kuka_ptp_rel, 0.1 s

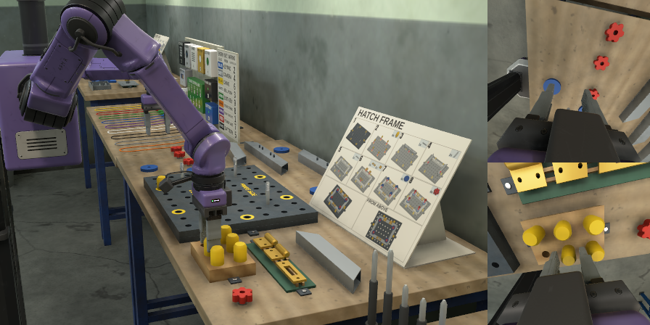R joints 160 44 -19 123 -50 -42 27, 370 -415 878, 0 0 -100, 4 -100 0, 40. L joints 148 95 31 119 50 111 -98, 399 415 941, 0 0 -100, 100 2 0, 55. Torso joints 753. Base. Camera 98 -1551 1384, 28 92 -27, 95 -30 -1

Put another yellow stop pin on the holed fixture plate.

R: PTP_REL {A1 0.03, A2 0.03, A3 -0.19, A4 -0.01, A5 -0.06, A6 0.11, A7 -0.14}
